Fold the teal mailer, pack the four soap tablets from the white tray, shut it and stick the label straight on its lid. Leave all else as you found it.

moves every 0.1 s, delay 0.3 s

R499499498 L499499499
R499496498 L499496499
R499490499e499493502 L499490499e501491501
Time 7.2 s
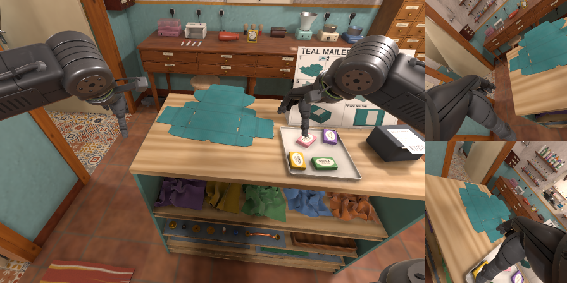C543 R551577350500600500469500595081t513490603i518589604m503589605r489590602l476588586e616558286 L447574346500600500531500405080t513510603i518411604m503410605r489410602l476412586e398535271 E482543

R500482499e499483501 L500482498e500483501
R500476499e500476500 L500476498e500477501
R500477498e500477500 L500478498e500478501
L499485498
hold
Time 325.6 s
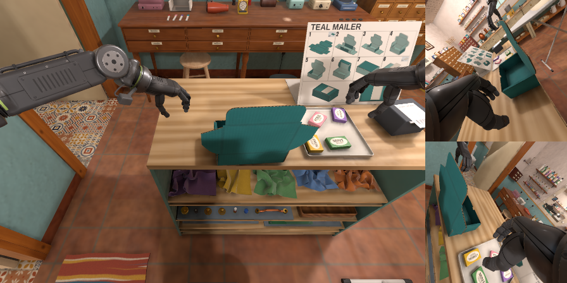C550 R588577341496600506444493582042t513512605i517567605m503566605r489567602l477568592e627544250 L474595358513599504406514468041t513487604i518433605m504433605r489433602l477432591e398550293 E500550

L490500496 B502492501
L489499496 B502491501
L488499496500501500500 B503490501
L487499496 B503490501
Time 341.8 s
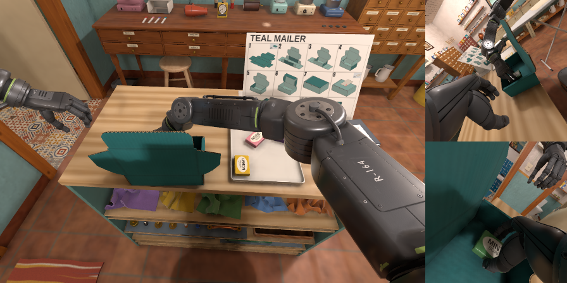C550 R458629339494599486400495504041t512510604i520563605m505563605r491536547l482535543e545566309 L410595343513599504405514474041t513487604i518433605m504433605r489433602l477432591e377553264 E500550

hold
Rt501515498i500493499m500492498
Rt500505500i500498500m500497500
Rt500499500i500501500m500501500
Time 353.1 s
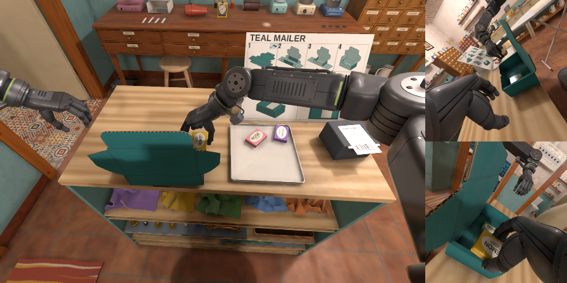C550 R488607339494599486400495506041t513509605i520562605m505563605r492535548l482535543e576551308 L410595343513599504405514474041t513487604i518433605m504433605r489433602l477432591e377553264 E500550

hold
hold
R494515499
R489531499
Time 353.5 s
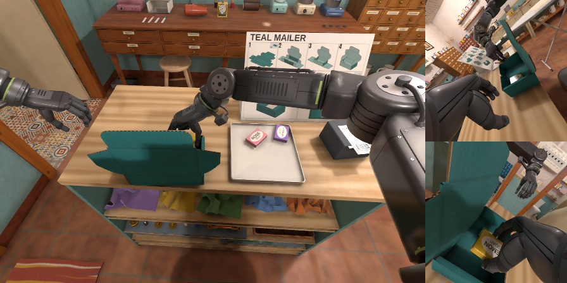C550 R481607339494599486400495504041t513509605i520562605m505563605r492535548l482535543e570552309 L410595343513599504405514474041t513487604i518433605m504433605r489433602l477432591e377553264 E500550

R490541499
R494543499
R498541499e489523499
R500538498
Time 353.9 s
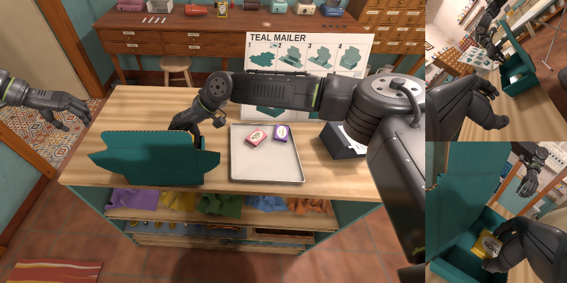C550 R480611339494599486400494504041t513509605i520562605m505563605r492535548l482535543e568554309 L410595343513599504405514474041t513487604i518433605m504433605r489433602l477432591e377553264 E500550

R501533498
R501526498
R501517499
hold
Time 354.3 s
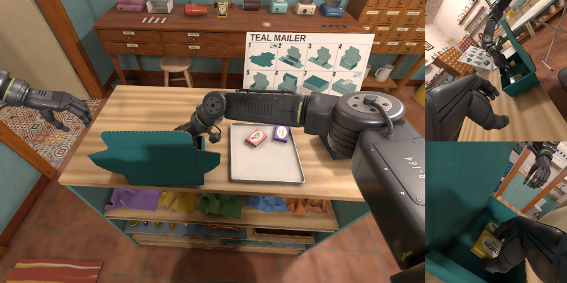C550 R478624339494599486400495504041t513509605i520562605m505563605r492535548l482535543e565562309 L410595343513599504405514474041t513487604i518433605m504433605r489433602l477432591e377553264 E500550

hold
hold
hold
Rt501516498i499492499m500494498r500501499
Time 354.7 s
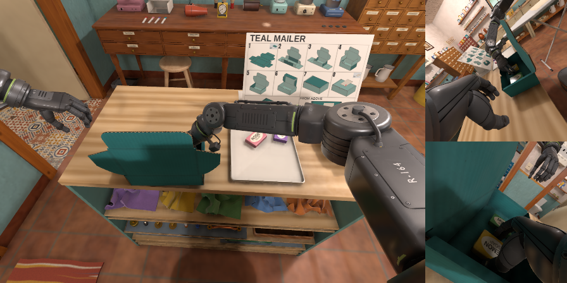C550 R478631339494599486400494504041t513509605i520562605m505563605r492535548l482535543e564567309 L410595343513599504405514474041t513487604i518433605m504433605r489433602l477432591e377553264 E500550

Rt500505500i500497500m500498500r500501500
Rt500499500i500501500m500501500r500499500
Rt500499500i500501500m500501500r500499500
Rt500498500i500502500m500502500
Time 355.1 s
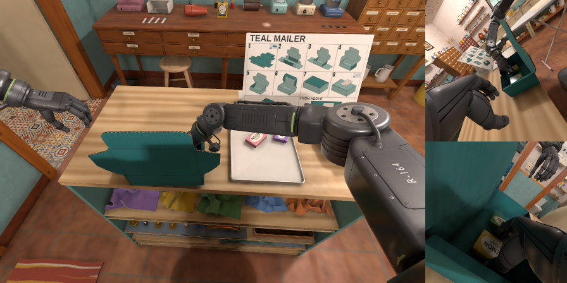C550 R478632339494599486400495504041t513509605i520563606m505563605r492536547l482535543e564567309 L410595343513599504405514474041t513487604i518433605m504433605r489433602l477432591e377553264 E500550

Rt500498500i500502500m500502500
Rt500494500i500507500m500507500r500500501l500500501
Rt500493500i500509500m500508500r500499503l500499503
Rt499494500m500507500l500499502
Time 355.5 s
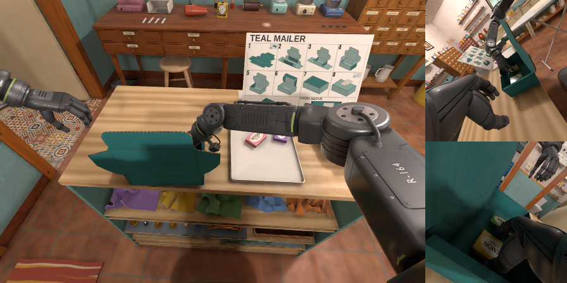C550 R478632339494599486400495504046t513507605i520565606m505565605r492535547l482535543e564567309 L410595343513599504405514474041t513487604i518433605m504433605r489433602l477432591e377553264 E500550

Rt499496499r500499505l501498503
Rl501499503
Rt499500500r500500503l501499502
Rt500503500r500500502l500500501
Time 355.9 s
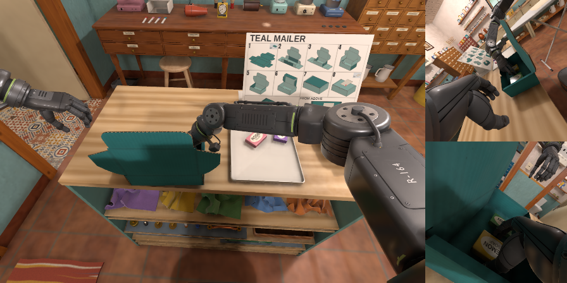C550 R478632339494599486400495504060t513501605i520573606m505573605r492534550l482534545e564567309 L410595343513599504405514474041t513487604i518433605m504433605r489433602l477432591e377553264 E500550

Rt500505500l500500501
Rt501505500r500500502
Rl500500501
Rl500500501
R501497499
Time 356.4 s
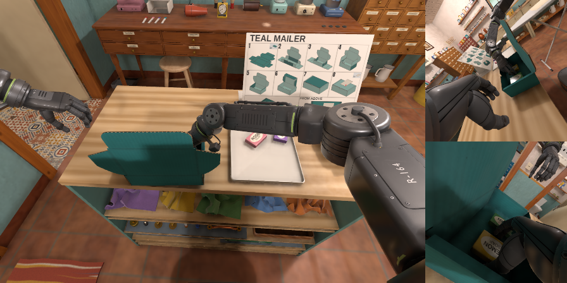C550 R478632339494599486400495504060t512502604i520574606m505574605r492533554l482532548e564567309 L410595343513599504405514474041t513487604i518433605m504433605r489433602l477432591e377553264 E500550

R501484499
R501470499
R501458499
R501452499e505472503
R501450499e504470503
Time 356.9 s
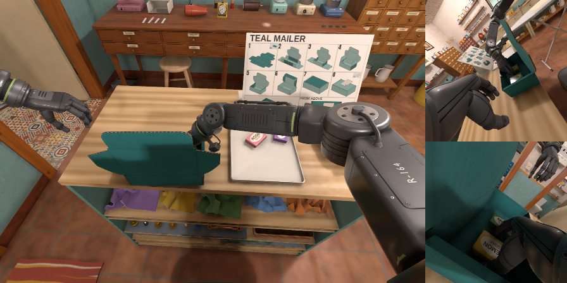C550 R478631339494599486400494504057t513505604i520574606m505574605r492534556l482532550e564566309 L410595343513599504405514474041t513487604i518433605m504433605r489433602l477432591e377553264 E500550

R501452498
R501465499
R501479499
hold
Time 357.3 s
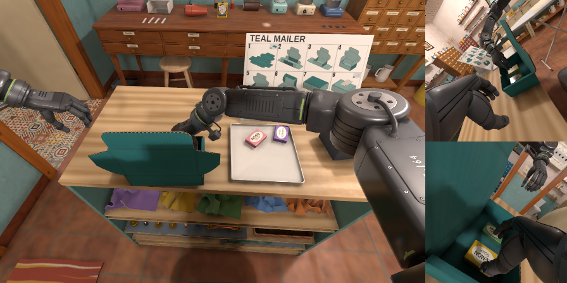C550 R478618339494599487400494504057t513505604i520574606m505574605r492534556l482532550e566559309 L410595343514599504405514474041t513487604i518433605m504433605r489433602l477432591e377553264 E500550

hold
hold
hold
R520497502500502500500t500497500i500503499m500503500
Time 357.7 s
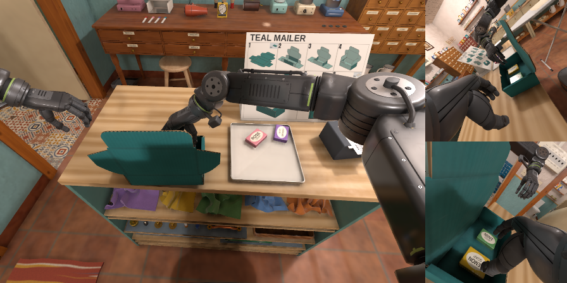C550 R478609339494599487400494504057t513505604i520574606m505574605r492534556l482532550e567553310 L410595343513599504405514474041t513487604i518433605m504433605r489433602l477432591e377553264 E500550

R539496506500505500500
R555494509500507500500i500502500e543495489
R563494510500508500500e546494486
R564494511500509500500
R565496512500510500500
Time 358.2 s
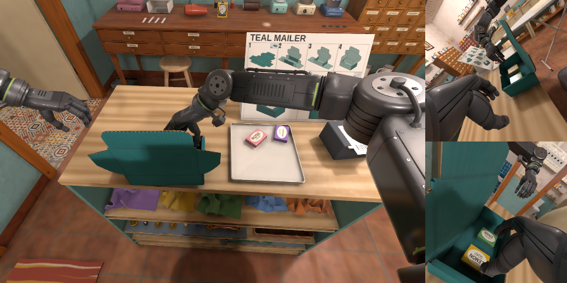C550 R480608339494599486400495505060t513503604i520576605m505576605r492534556l482532550e571553309 L410595343514599504405514474041t513487604i518433605m504433605r489433602l477432591e377553264 E500550

R566503520500517499500
R568511529501524499500e538500480
R570518537501530499500e533500480
R571521540502533499500
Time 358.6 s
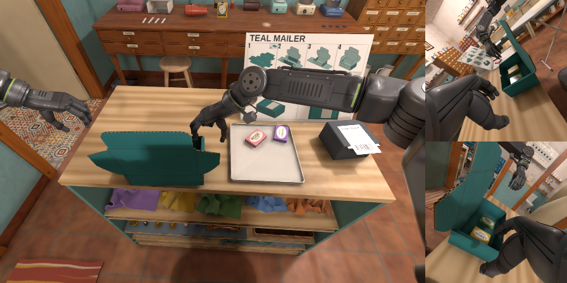C550 R498607343493599487401494513062t513502604i520577605m505577605r492534556l482532550e585551304 L410595343514599504405514474041t513487604i518433605m504433605r489433602l477432591e377553264 E500550

R571522541502535499500
R567522539502534499500
R550516529502525499500
R530509517
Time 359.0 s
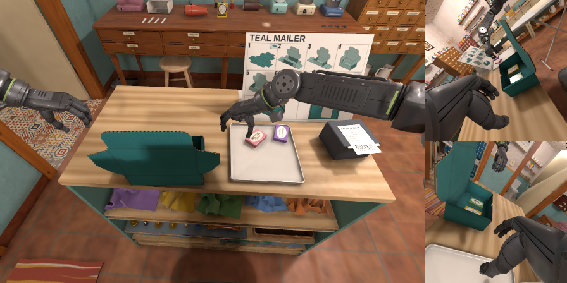C550 R518610352490599490407495537062t513502604i520577605m505577605r492534556l482532550e597552297 L410595343514599504405514474041t513487604i518433605m504433605r489433602l477432591e377553264 E500550

hold
hold
hold
hold
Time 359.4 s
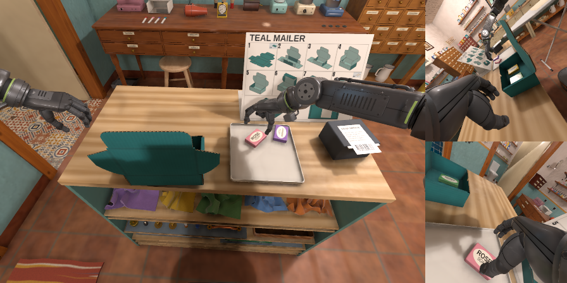C550 R537616363488599495424494564062t513502604i520577605m505577605r492534556l482532550e602553293 L410595343513599504405514474041t513487604i518433605m504433605r489433602l477432591e376553264 E500550

R501513499500502500500
R502526499500503500500
R502535499500503500500e493515505
R502535499
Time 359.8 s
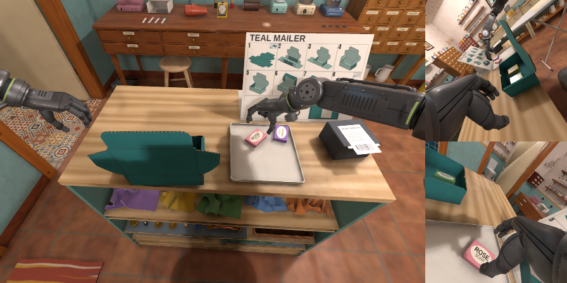C550 R539617364489599496426495567062t513502604i520577605m505577605r492534556l482532550e602553293 L410595343513599504405514474041t513487604i518433605m504433605r489433602l477432591e377553264 E500550

R501530498
R501523498
R500514498
hold
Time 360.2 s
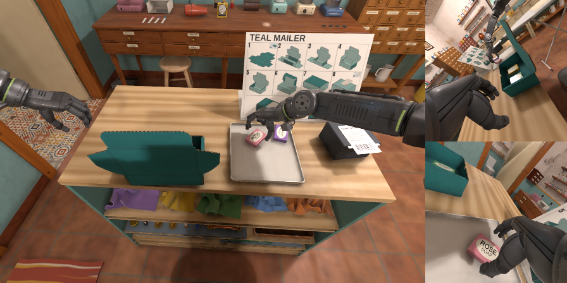C550 R539626365489599496427495569062t513502604i520577605m505577605r492534556l482532550e601556294 L410595343513599504405514474041t513487604i518433605m504433605r489433602l477432591e377553264 E500550

hold
R501501499
hold
hold
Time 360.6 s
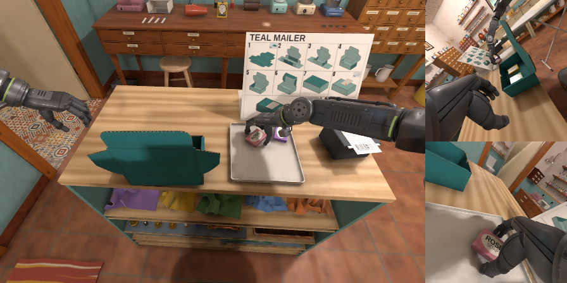C550 R539631364489599496427495569063t513502604i520577605m505577605r492534556l482532550e600559295 L410595343513599504405514474041t513487604i518433605m504433605r489433602l477432591e377553264 E500550

Rt500504500i500498500m500497500
Rt500507500i500495500m500495500
Rm500495500
Rt500507500i500495500m500495500
Rt500507500i500495500m500495500
Ri500495500m500495500
Rt500506501i500495500m500495500
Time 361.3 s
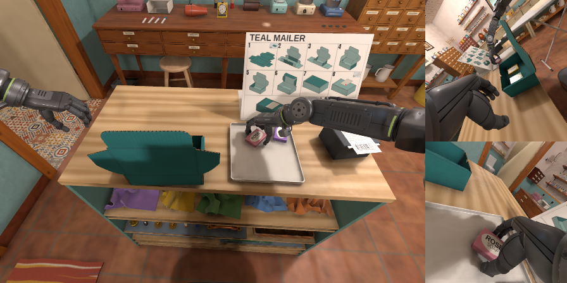C550 R539631365489599496427495569057t513504604i520573605m505573605r492534556l482532550e600559295 L410595343513599504405514474041t513487604i518433605m504433605r489433602l477432591e377553264 E500550

Rt500506501i500495500m500495500
Ri500495500m500495500
Rt500501500i500499500m501500500
Rt500508499i500497499m500497499r500500499
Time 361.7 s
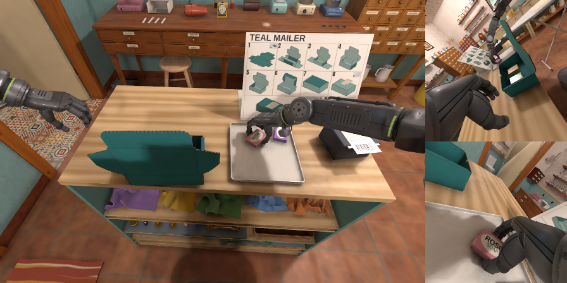C550 R539631365489599496427495569046t513508604i520567605m505567605r492534556l482532550e600559295 L410595343513599504405514474041t513487604i518433605m504433605r489433602l477432591e377553264 E500550

Rt501515498i499494499m500494498r500500497l500500498
Rt501520497i499492499m500492498l501500498
Rr500500497
Rt501520497i499490499m500491498l501501498
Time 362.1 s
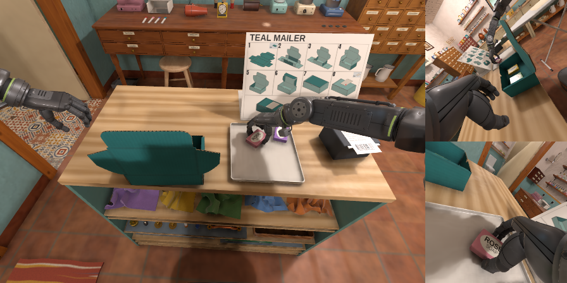C550 R539631365489599496427495569043t513509605i520564605m505564605r492534555l482532550e600559295 L410595343513599504405514474041t513487604i518433605m504433605r489433602l477432591e377553264 E500550

Rr500500498
Rr500500498l500500498
Rr499500498l500500498
hold
R500498499i500491498r500500498l500500498
R500483499
R499466498500499500500
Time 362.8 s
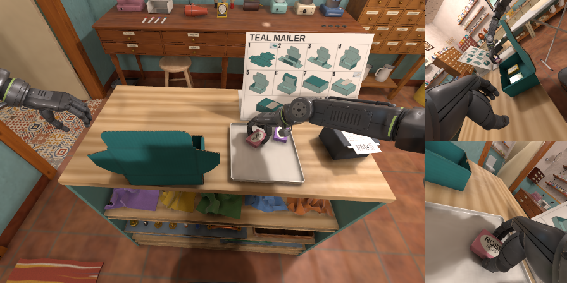C550 R539631365489599496427495569041t513510604i519564606m506564605r492534551l483533546e600559295 L410595343513599504405514474041t513487604i518433605m504433605r489433602l477432591e377553264 E500550

R490453495500493501500e504478498
R480449490500487501500r500501499l500501500
R471450487499481501500
R466453484499478501500
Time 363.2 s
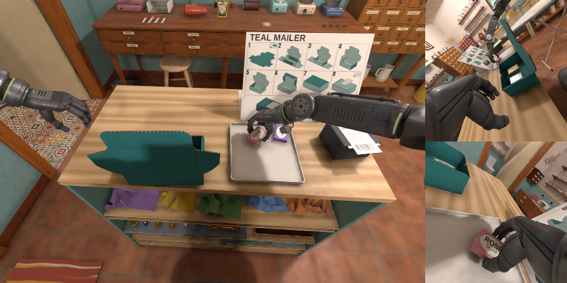C550 R539626364489599496427495568041t513510604i520564605m506564605r492533549l482533544e600557294 L410595343513599504405514474041t513487604i518433605m504433605r489433602l477432591e377553264 E500550

R458463471498473501500
R452474458498469501500t502520497m499491498r499501499l500501499
R447484446498466501500e484499512
R443489443498466501500e479499514
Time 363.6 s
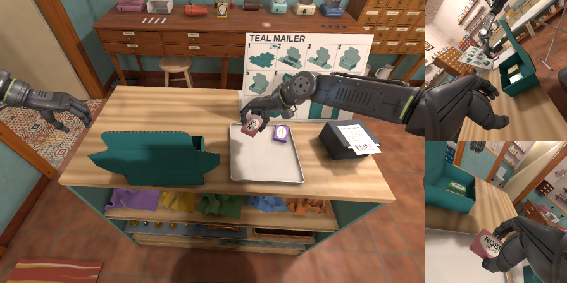C550 R531612361490599493416495554041t513510604i520563605m506564605r492534548l482534543e600552295 L410595343513599504405514474041t513487604i518433605m504433605r489433602l477432591e377553264 E500550

R436494455499473501500e467499520
R429498470499481501500e454501526
R423502484499488500500e443502528
R420503491499493500500e436503527
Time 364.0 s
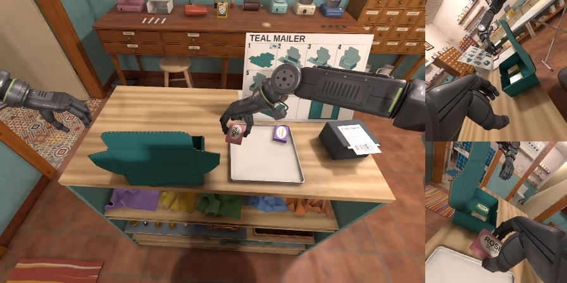C550 R514606346492599489403495523041t513510604i520564605m505563605r491535547l482535543e596551298 L410595343513599504405514474041t513487604i518433605m504433605r489433602l477432591e377553264 E500550

R419503493500495500500e432504523
R419503494500495501500e430506517
R419503494501495501500
R423503494501496501500
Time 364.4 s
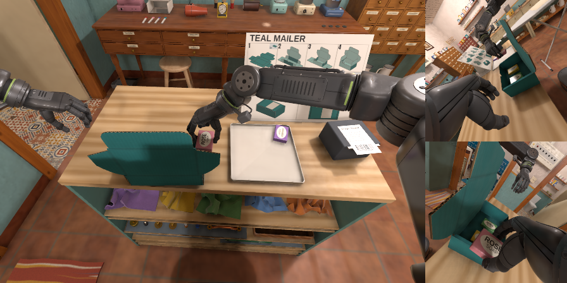C550 R492607341494599486400495509041t513510604i520564605m505563605r491535547l482535543e581551306 L410595343513599504405514474041t513487604i518433605m504433605r489433602l477432591e377553264 E500550

R443503495501497501500
R466501496
hold
hold
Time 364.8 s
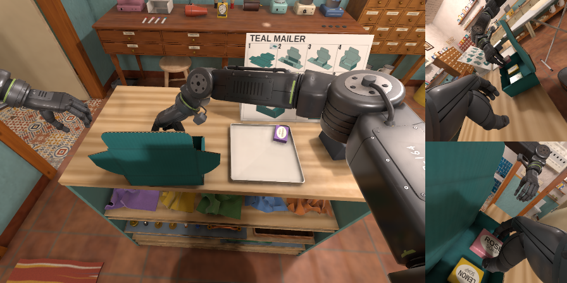C550 R468608340495599486400495503041t513510604i520564605m505563605r491535547l482535543e559553311 L410595343513599504405514474041t513487604i518433605m504433605r489433602l477432591e377553264 E500550

hold
R501500499
hold
hold
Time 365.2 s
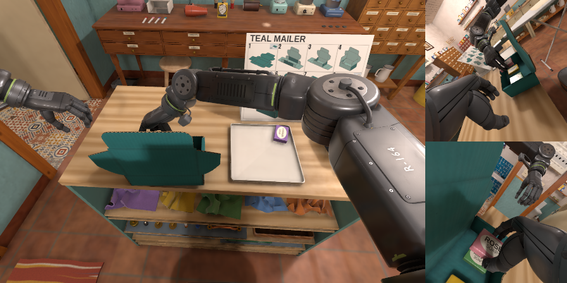C550 R462608339494599486400495502041t513510604i520564605m505564605r491535547l482535543e551554311 L410595343513599504405514474041t513487604i518433605m504433605r489433602l477432591e377553264 E500550

R496515499
R491531499
R490543499e479527497
R493545499e482528496
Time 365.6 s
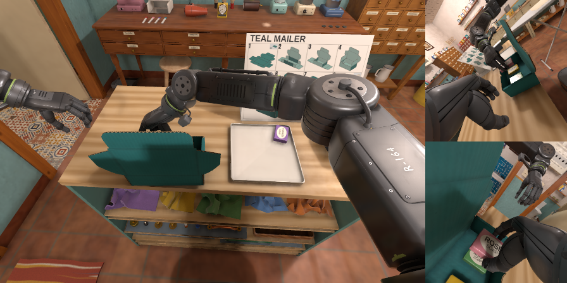C550 R462609339494599486400495502041t513510604i520564605m505564605r491535547l482535543e552554311 L410595343514599504405514474041t513487604i518433605m504433605r489433602l477432591e377553264 E500550

R497538499e487524496
R501529498e492518497
R501518498
hold
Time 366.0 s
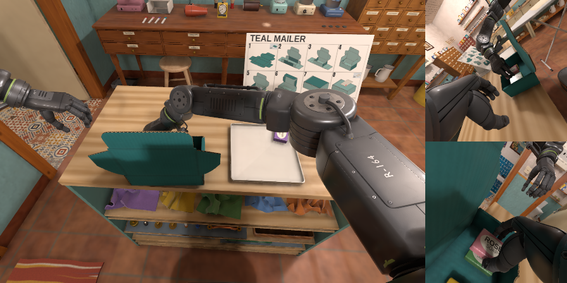C550 R459621339494599486400495502041t513510604i520564605m505564605r491535547l482535543e547561310 L410595343513599504405514474041t513487604i518433605m504433605r489433602l477432591e377553264 E500550

R501503499
hold
hold
hold
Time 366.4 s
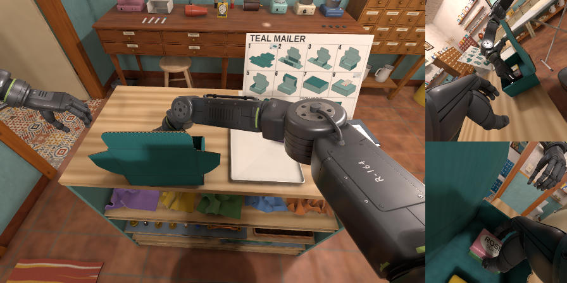C550 R459627339494599486400495502041t513510604i520564605m505564605r491535547l482535543e545565309 L410595343513599504405514474041t513487604i518433605m504433605r489433602l477432591e377553264 E500550

R501500499
R501501499
hold
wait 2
Rt502516498i499493499m500493498r500501500
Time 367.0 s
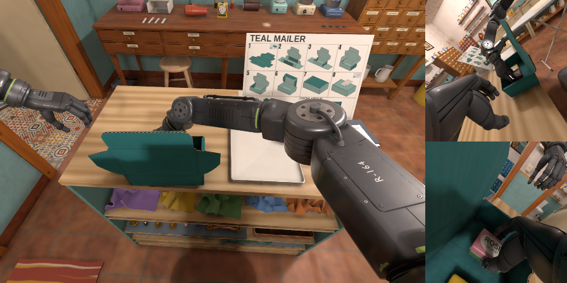C550 R459627339494599486400495503041t513510604i520564605m505564605r491535547l482535543e545566309 L410595343513599504405514474041t513487604i518433605m504433605r489433602l477432591e377553264 E500550

Rt501505500i500498500m500498500
Rt500499500i500501500m500501500r500499500
Rt499499500i500501500m500501500r500499500
Rt499499500i500502500m500502500
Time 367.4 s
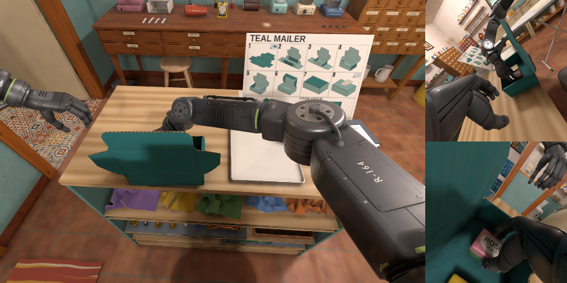C550 R459627339494599486400495503041t513510604i520564605m505564605r491535547l482535543e545566309 L410595343513599504405514474041t513487604i518433605m504433605r489433602l477432591e377553264 E500550

Rt500498500i500502500m500502500
Rt500495500i500507500m500507500r500500501l500500501
Ri500508500m500508500r500499503l500499501
Rt500498500l500499503
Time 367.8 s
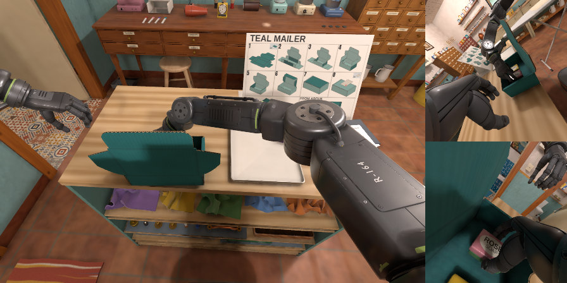C550 R459627339494599486400495503045t513508605i520565605m505565606r491535547l482535543e545566309 L410595343513599504405514474041t513487604i518433605m504433605r489433602l477432591e377553264 E500550

Rt500501500i500502500r500499506l501498504
Rl501499505
hold
Rl500500502
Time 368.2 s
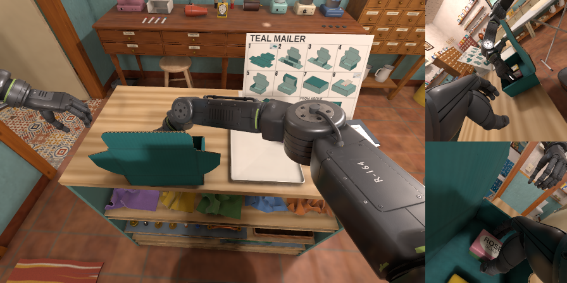C550 R459627339494599486400495503057t513503605i520573606m505573606r492534549l482534544e545566309 L410595343513599504405514474041t513487604i518433605m504433605r489433602l477432591e377553264 E500550

Rr500500501l500500501
Rl500500501
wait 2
R501486498
R501472498
R502462499
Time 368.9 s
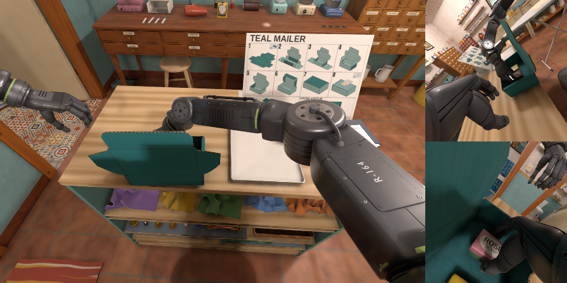C550 R459627339494599486400495503056t513505605i520574606m505574606r492533555l482533550e545566309 L410595343513599504405514474041t513487604i518433605m504433605r489433602l477432591e377553264 E500550

R504459499
R505459499
R505461499e507475502
R504471498e503483502
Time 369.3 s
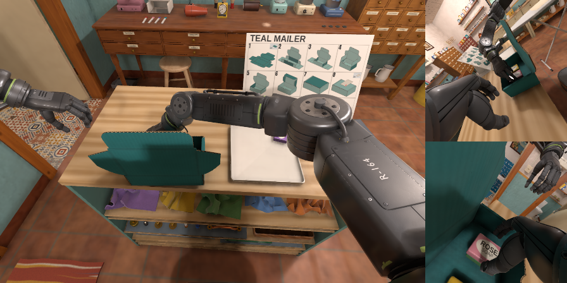C550 R459622339494599486400495503056t513505605i520574606m505574606r492533555l482533550e547562310 L410595343514599504405514474041t513487604i518433605m504433605r489433602l477432591e377553264 E500550

Re500488501
hold
R501497499
hold
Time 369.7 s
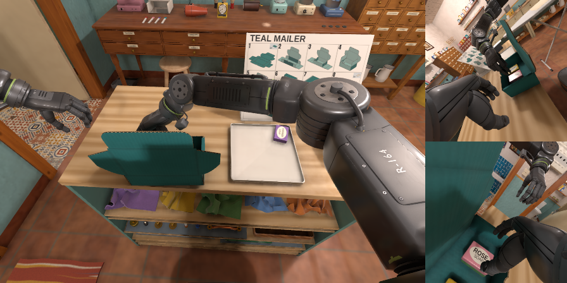C550 R460610339494599487400495503056t513505605i520574606m505574606r492533555l482533550e549555311 L410595343514599504405514474041t513487604i518433605m504433605r489433602l477432591e377553264 E500550

hold
R523498502500502500500
R545497506501503500500
R564496509502504500500
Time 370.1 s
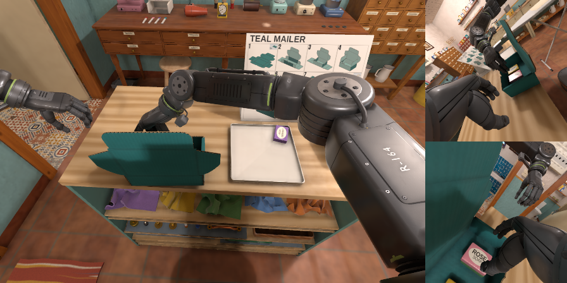C550 R460609339494599486400495503056t513505605i520574606m505574606r492533555l482533550e550554311 L410596343513599504405514474041t513487604i518433605m504433605r489433602l477432591e377553264 E500550

R572495510502505500500e561494494
R575495510501505500500e561493490
R575495510501505500500
R575495510501505499500
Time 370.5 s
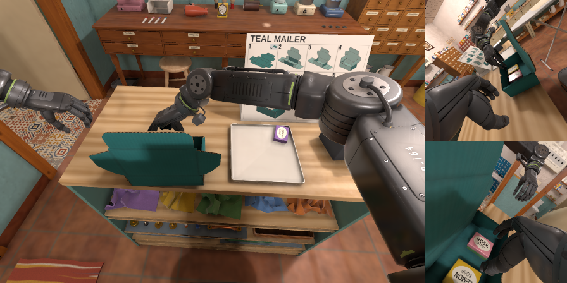C550 R472608341494599488400494505056t513505605i520574606m505574606r492533555l482533550e559554311 L410596343514599504405514474041t513487604i518433605m504433605r489433602l477432591e377553264 E500550

R575496511501505499500
R576501515501505499500e547503480
R577507520502506499500e541506480
R577511524502506499500e535509481
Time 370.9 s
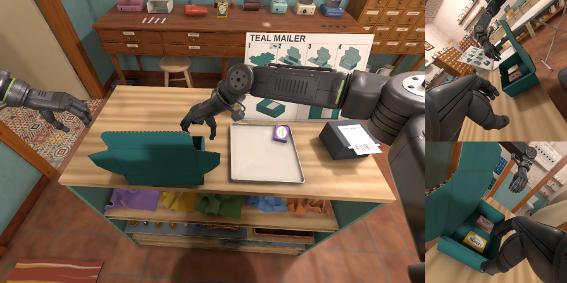C550 R491606344493599490401494510056t513505605i520574606m505574606r492533555l482533550e578551307 L410595343514599504405514474041t513487604i518433605m504433605r489433602l477432591e377553264 E500550

R576514526502507499500e530511482
R576515527502507499500e526512482
R576514527503507499500e522511484
R576514527503506499500e517511486
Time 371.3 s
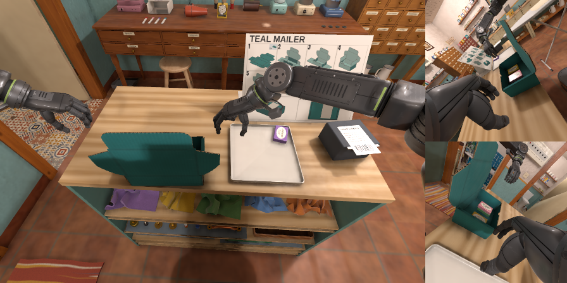C550 R517609351493599492402494517056t513505605i520574606m505574606r492533555l482533550e592553300 L410596343514599504405514474041t513487604i518433605m504433605r489433602l477432591e377553264 E500550

R577514527503506499500e512511490
R576515527503507499500e507512494
R572514526503507499500e502511497
R554510518
